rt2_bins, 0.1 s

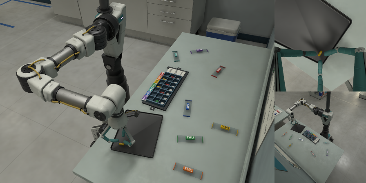R 322 -565 868, 0 0 -100, 11 -99 0, 27, tips 0 -20 168, 17 10 168, -17 10 168. Base. Camera 668 -1089 1744, -32 67 -68, 93 37 -7

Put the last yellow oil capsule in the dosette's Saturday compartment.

0 128 129 127 128 128 128 216 128 128 128 128 128 128 128 128 128 128 128 128
